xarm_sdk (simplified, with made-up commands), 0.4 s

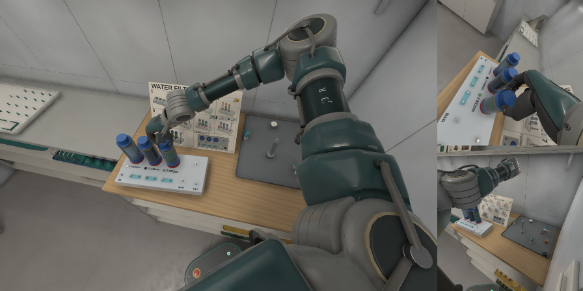R 544 -17 213, 0 -1 -100, 69 72 0, 34, tips 14 21 124, 23 69 125, 6 71 125, -10 41 65, -22 39 59. Base. Head -27 56. Camera 119 -35 739, 50 -25 -83, -45 -89 0
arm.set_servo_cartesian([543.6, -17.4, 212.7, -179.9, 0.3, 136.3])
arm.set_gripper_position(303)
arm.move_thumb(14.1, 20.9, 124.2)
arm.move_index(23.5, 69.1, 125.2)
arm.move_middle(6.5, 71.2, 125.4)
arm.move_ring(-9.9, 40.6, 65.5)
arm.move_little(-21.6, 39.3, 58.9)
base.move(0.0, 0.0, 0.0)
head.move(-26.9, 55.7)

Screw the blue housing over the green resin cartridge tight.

arm.set_servo_cartesian([545.4, -18.5, 212.0, -180.1, 0.4, 97.0])
arm.set_gripper_position(162)
arm.move_thumb(16.5, 37.5, 120.9)
arm.move_index(22.8, 61.4, 123.2)
arm.move_middle(5.8, 60.4, 122.5)
arm.move_ring(-9.9, 40.6, 61.2)
arm.move_little(-20.6, 40.3, 55.9)
head.move(-26.8, 55.7)
